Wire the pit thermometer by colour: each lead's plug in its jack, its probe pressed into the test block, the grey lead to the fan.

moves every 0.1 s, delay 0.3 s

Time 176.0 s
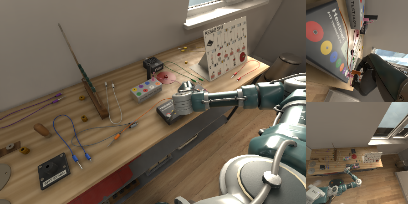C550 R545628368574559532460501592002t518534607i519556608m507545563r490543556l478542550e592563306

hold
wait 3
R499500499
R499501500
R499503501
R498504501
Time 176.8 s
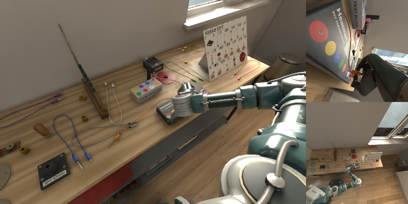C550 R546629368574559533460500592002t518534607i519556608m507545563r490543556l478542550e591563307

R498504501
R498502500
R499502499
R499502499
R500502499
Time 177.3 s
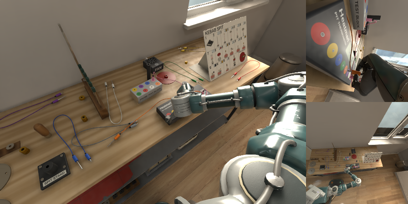C550 R545631369574559533460500592002t518534607i519556608m507545563r490543556l478542550e590564308

R500502499
hold
R499501498
R499501498
R499501498
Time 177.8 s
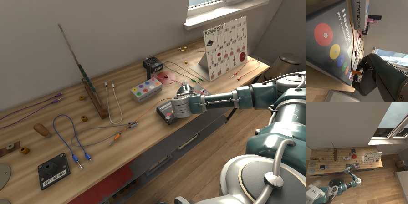C550 R545633369574559533460500592002t518534607i519556608m507545563r490543556l478542550e590564308

R499501498
R499502498
R500499499
Rt502508496
Ri501492496
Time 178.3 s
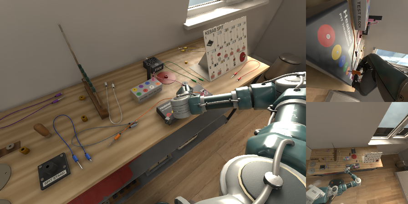C550 R545633369574559533460500592002t517534607i519556608m507545563r490543556l478542550e590565308

hold
hold
hold
Rt501507496i502493496
R499500498
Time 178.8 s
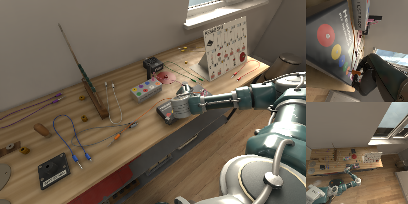C550 R545633369574559533460500592002t518534606i519556608m507545563r490543556l478542550e590565308

R498500496
R497500495t501507497
R497501495t501508496i501491495
R497502496t501510495i501490495
R498503497t501511494i501489494
R499503497t502513494i501487493
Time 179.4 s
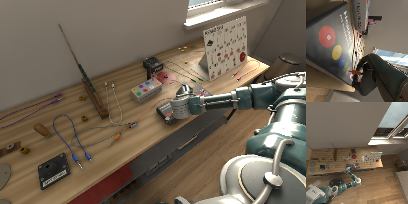C550 R544633368574559533460500592001t518534606i520556608m507545563r490543556l478542550e590565309

Rt503514493i500486492
Rt504514493i500485491
Ri502486491
hold
hold
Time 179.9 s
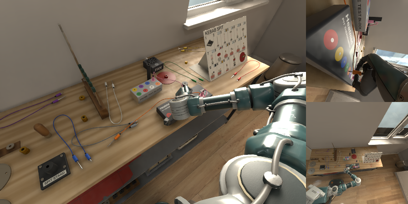C550 R544634367574559533460500592001t517535606i519556608m507545563r490543556l478542550e589565309

hold
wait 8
R500499499
R500497499
R501496500
R502497502t504512495i501488493
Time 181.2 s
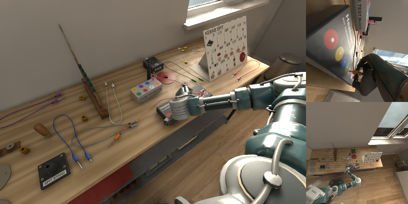C550 R544634367574559533460500592001t517535605i520556608m507545563r490543556l478542550e589565309

R503499503500500499500t503507497i500492495m500501499
R503501504t503506498i500493496
hold
R500501500i501493496
R499502498
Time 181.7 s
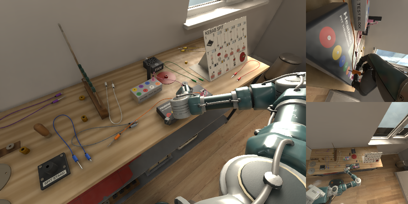C550 R544633368574559532460500592001t519534606i521556608m507545563r490543556l478542550e590565308

hold
R500499499t501509496i502492495m500499501
Ri502491495
hold
hold
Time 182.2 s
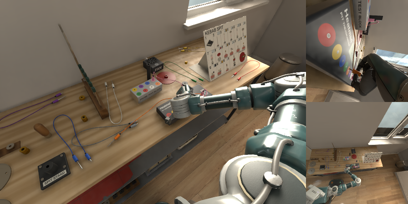C550 R545634369575558532460500592002t520534606i519556608m507546562r490543556l478542550e589565309

hold
hold
Rt501507497i501493496
hold
hold
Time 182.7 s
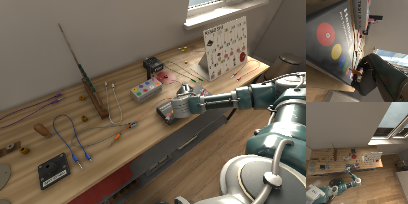C550 R545633369575558532460501592001t520534606i519556608m507545563r490543556l478542550e590565308

hold
hold
hold
hold
hold
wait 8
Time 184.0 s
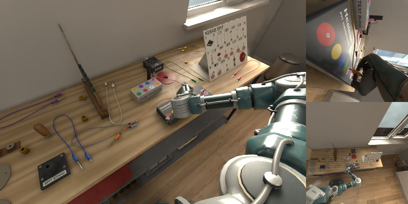C550 R545633369575558532460501592002t520534606i519556608m507545563r490543556l478542550e590565308

hold
hold
Rt500507497
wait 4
R501496498
R502493497
R502491496501500501500
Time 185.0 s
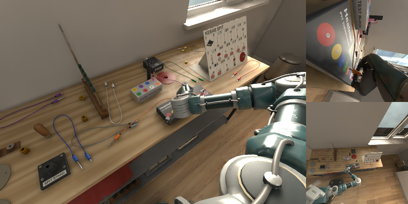C550 R545633369575558532460501592002t519534606i519556608m507545563r490543556l478542550e590565308

R502492496
hold
hold
R500499499
hold
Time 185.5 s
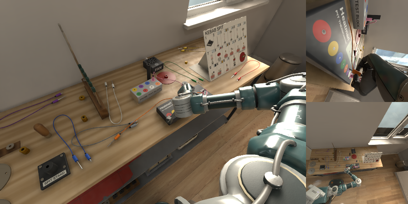C550 R546631368574559533460500592002t519534606i519556608m507545563r490543556l478542550e591564307

R500499499500501500500
hold
hold
hold
hold
hold
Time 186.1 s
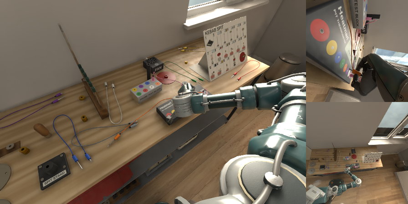C550 R546630368574559532460500592002t519534606i519556608m507545563r490543556l478542550e591563307

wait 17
Rt500506498
hold
hold
hold
hold
R500500499
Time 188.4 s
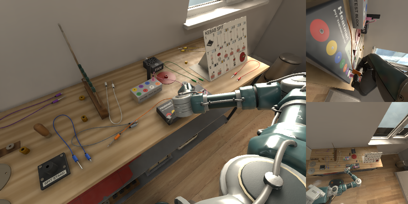C550 R546630368574559532460500592002t519534607i519556608m507545563r490543556l478542550e591563307

R500502499
R500503499
R499504499
R499504499
R499503498
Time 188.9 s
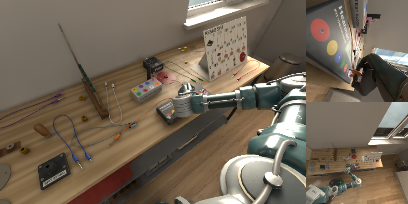C550 R546631368574559532460500592002t518533607i519556608m507545563r490543556l478542550e591564307

R499502498
R499501498
R499501499
R499501499
R499501499
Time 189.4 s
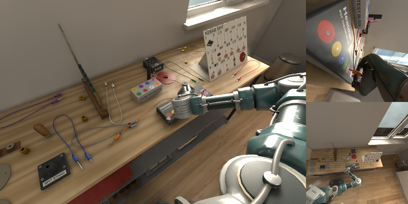C550 R546633368574559532460500592002t518533607i519556608m507545563r490543556l478542550e590564307

R499501499
R499501499
R499502499
hold
R500499499t501507497i501492496
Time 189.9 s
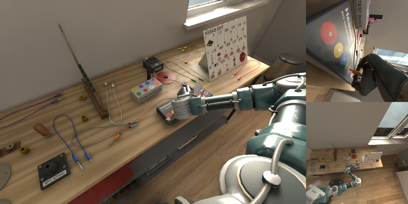C550 R546634368574559532460500592002t518534607i519556608m507545563r490543556l478542550e590565308

Rt502509496i501491495
hold
hold
hold
hold
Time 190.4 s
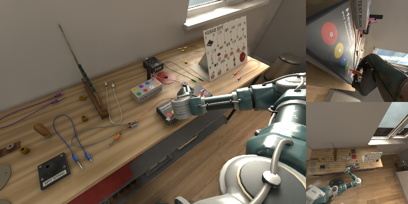C550 R546634368574559532460500592002t518534607i519556608m507545563r490543556l478542550e590565308

Rt501507497i501493496
R498500498
R497500498
R496500497t502507497
R495501497
R496501497500499500500
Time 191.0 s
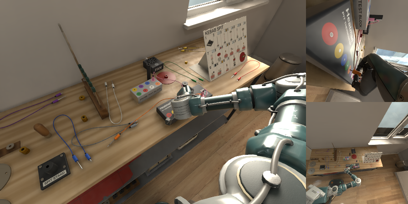C550 R545634368574559532460500592002t518534607i519556608m507545563r490543556l478542550e590565308

R497502498t502508496i502492495
R499502498t500511495i502490495
Rt500513494i502488494
Rt501514493i502487493
Rt502515492i502485491
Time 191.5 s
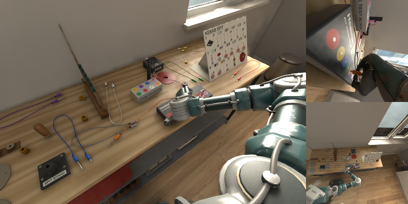C550 R544635367574559533460500592002t518534606i519556608m507545563r490543556l478542550e589566309

R500501497t503515492i500483489
hold
hold
hold
hold
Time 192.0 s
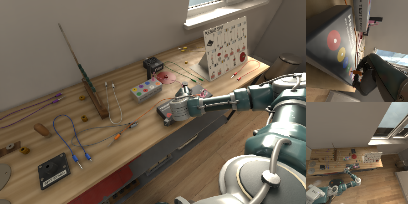C550 R544635367574559533460500592000t517535606i518557609m507545563r490543555l478542550e589566309

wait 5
R500500499
R500499499500500499500t503522486i505478483l500500501
R500500498t504525483i506475480
R500502497t504526482
R500504497499501500500l501500500
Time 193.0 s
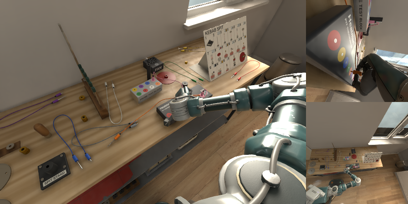C550 R544635367574559533460500592000t517535606i518556609m507545563r490543555l478542551e589566309

R500506497i506474479
R501507497
R501507496
R500506496
R500507496
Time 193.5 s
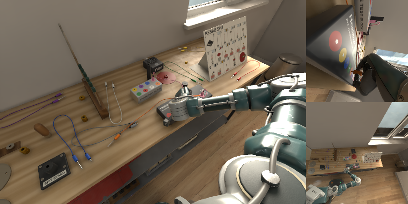C550 R544636367574559532461500592000t516536606i518557609m507545563r490543555l478542551e588566310

R500508496499499499500
R501509496
R501510496
R501511496
R501512496
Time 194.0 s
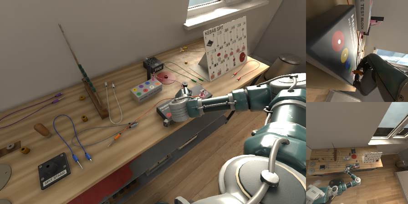C549 R544636368574558533460499592000t515537605i518557609m507545563r490543555l478542551e588567310

R501513496
R501513496
hold
R501513495
R501514496
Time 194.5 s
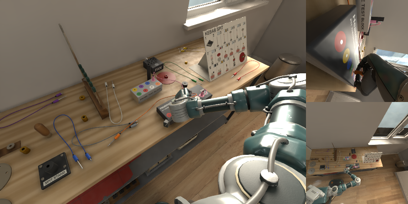C549 R544637368574559533460499592000t513537605i518558609m507545563r490543555l478542551e588567310

hold
hold
hold
R502514495
hold
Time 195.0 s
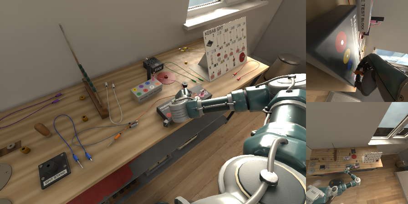C549 R544638368574559533460498592000t511537605i518558609m507545563r490543555l478542551e588567311

R501515495
R501516495
hold
R501516495
hold
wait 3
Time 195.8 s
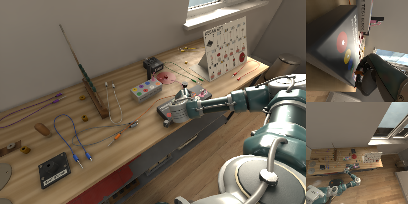C549 R544638369574559533460498592000t511538604i518558609m507545562r490543555l478542551e588568311

R501511496
R501507497
R501503497
R500499497
R500499497
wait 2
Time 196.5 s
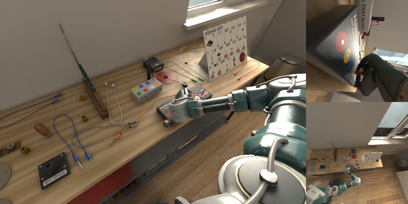C549 R544638368574559533460499592000t512537605i518558609m507545563r490543555l478542551e588567310

R501500497t507522485i505476481m500500501r500500501
R502498498t506512493i503486490m500499505r500497503l501498502
R502496498t504500500i500499497m500501507r500496506l501499505
R502493498t503495502i499504499m500499509r500498509l501498505
R500488499t503495502i500504499m499500508r500500509l500499504
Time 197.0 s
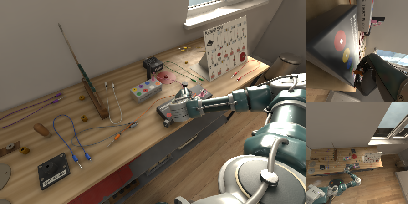C550 R544637367574559532460500592000t513537605i519558609m507545563r490543555l478542551e588567309

R498484499t502496501i500504500m499499505r500501505
R498484499t501498500i500502500m499500503r500500502l500500502
R499487499t500500499i499500500m500500502l500500502
R499493499i500499500m501500500
Rm500500499
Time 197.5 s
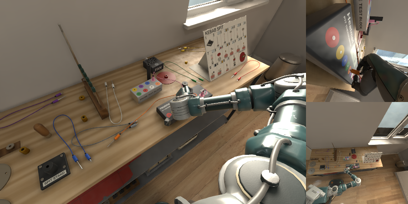C550 R544633367575558532460501592006t518532607i518562608m506544574r490540566l479540557e590565308

Rm500500499l500500501
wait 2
Rt499504501i500495500l501499501
hold
Rt500504500i501495500
Ri501495500
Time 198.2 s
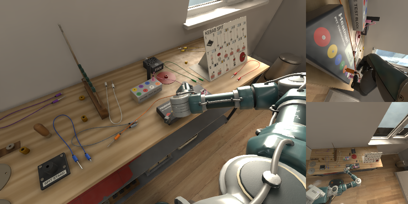C550 R544630367575558532460501592006t518532606i518562608m506543574r490540566l478540559e590564308

Ri501495500
Rt500502500i500495500
Rt500502500i500495499
Rt500503500i500500499
Rt500503498i501495497l500500499
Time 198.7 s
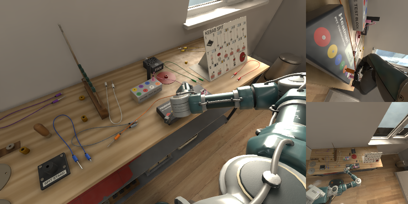C550 R544630367575558532460501592000t518536606i519555608m506543574r490540566l479539560e590564308

Rt502514491i503485490m500500497r500500498l500500498
Rt503522484i505477482r500500497l500500497
Rt504525481i506475479m500500497r500500497l501500497
Ri506475478m500500497r500500497
Rt504526480m500500497r500500497l501501497
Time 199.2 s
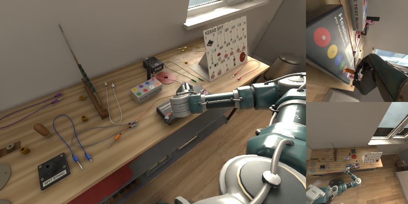C550 R544630367575558532460501592000t518537606i519553609m506543573r490540565l479539559e590564308

Rm500500497r500500497
Ri507474477m500500497r500500497l500500498
Rm500500497r500500497l500500498
hold
R501501498m500500497r500501498l500501498
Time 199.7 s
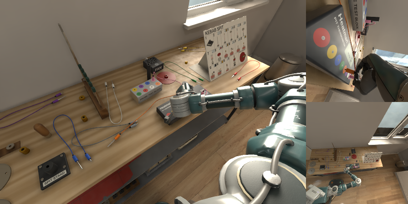C550 R544630367574558532460501592000t517538607i519553609m506543569r490540561l479540555e590564308

R501502498
R501504498
R501506498m500501498r499501499l500501499
R501509498
R501512498
